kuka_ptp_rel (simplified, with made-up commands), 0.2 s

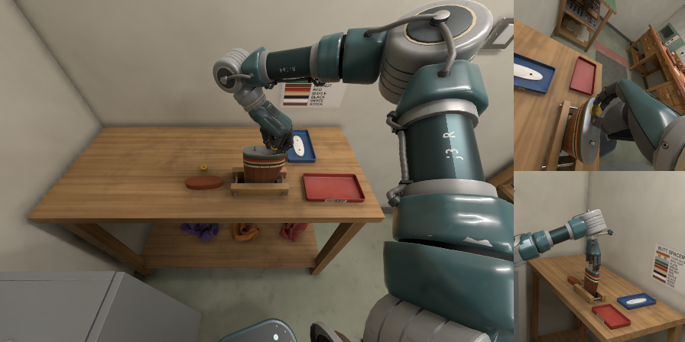R joints 117 31 -121 88 -70 111 -7, 520 -195 1000, 1 2 -100, -59 -81 -2, 17, tips 15 31 124, 24 64 125, 6 62 124, -10 43 56, -22 42 51. Torso joints 646. Base. Head -18 48. Camera 138 -18 1366, 63 -21 -75, -30 -95 1

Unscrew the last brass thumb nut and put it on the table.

PTP_REL {A1 2.60, A2 2.54, A3 -0.43, A4 10.06, A5 -11.43, A6 -4.66, A7 -15.85}
GRIP(2.3)
